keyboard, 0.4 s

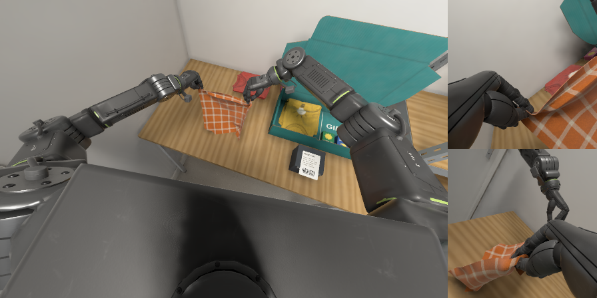R 103 481 429, -20 98 -8, -98 -20 3, 0, tips 11 39 103, 19 42 105, 5 43 107, -10 38 102, -23 40 92. L -103 482 505, 30 90 31, -39 41 -82, 0, tips 10 -41 103, 19 -42 105, 1 -44 108, -11 -38 102, -23 -40 92. Base. Camera 1491, 0 91 40, 100 0 0

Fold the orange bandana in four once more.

R> a1 w2 L> a1 f1 w2 k1
